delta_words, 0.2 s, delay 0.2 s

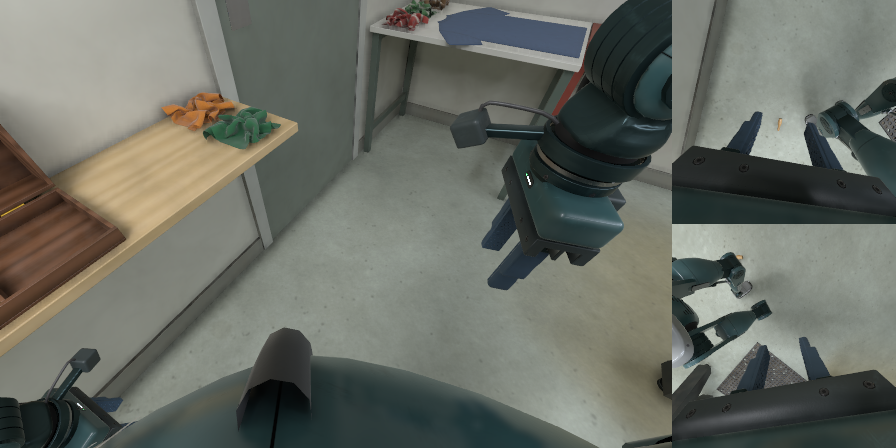R 177 275 198, -8 100 1, 19 1 98, 42. L -354 604 109, 16 95 27, 88 -1 -48, 60. Base. Head -8 48. Camera 1316, 0 74 67, 100 0 0

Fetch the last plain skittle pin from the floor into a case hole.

R right 0 L left 4 down 63 near 40 tipaway 0 B500500500 E500500
